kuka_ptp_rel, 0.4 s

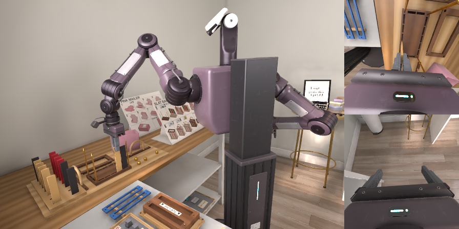R joints -49 31 12 126 25 -60 51, 322 -478 -6, 40 -55 -73, -81 -59 0, 110. L joints 133 8 104 131 47 19 67, 194 503 143, 0 0 -100, 88 47 0, 5. Torso joints 663. Base. Camera -721 499 542, 92 -28 -27, -31 -95 -6

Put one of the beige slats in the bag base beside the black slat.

R: PTP_REL {A1 0.00, A2 0.03, A3 -0.03, A4 0.01, A5 0.06, A6 -0.02, A7 -0.02}
L: PTP_REL {A1 -0.90, A2 1.22, A3 1.18, A4 -0.42, A5 -0.40, A6 -1.46, A7 0.05}
L: GRIP(0.0)
